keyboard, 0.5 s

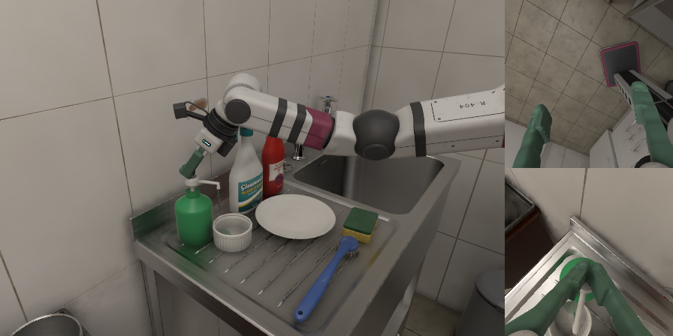R -134 326 659, -57 82 12, 21 0 98, 0. L 335 127 -58, 0 100 0, -10 0 99, 100. Camera 499, 0 44 90, 100 -1 0

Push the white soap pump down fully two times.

R> f9 s1 L> d6 f1 s3
